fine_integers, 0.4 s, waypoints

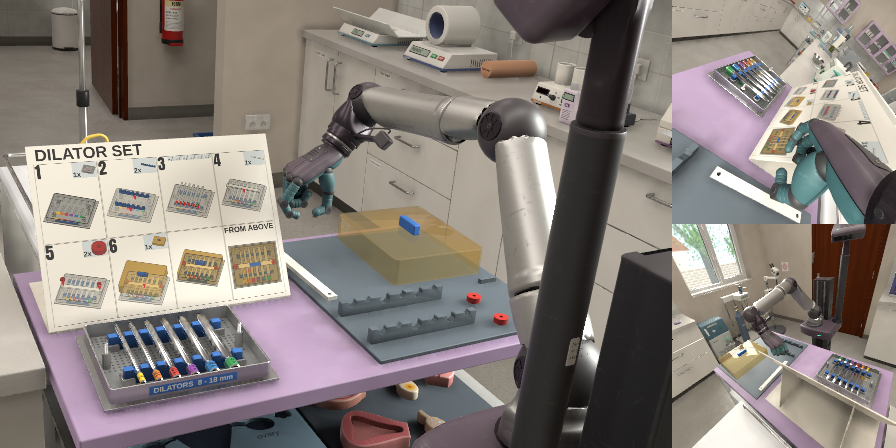R 618 98 139, 0 3 -100, -3 100 3, 14, tips 17 27 106, 17 67 107, 6 43 74, -10 40 66, -21 39 59. Base. Camera -605 758 679, 80 -47 -36, -48 -87 8
61834,9780,13934,-459,31386,549,1357,1719,2659,10582,1735,6703,10691,613,4328,7393,-998,4000,6561,-2134,3923,5924,0,0,0

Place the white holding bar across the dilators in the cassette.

66286,6089,8576,-585,31392,31,1637,1699,2500,10632,1656,6929,10739,609,4339,7453,-1053,4013,6578,-2099,3929,5964,-9,-3,0
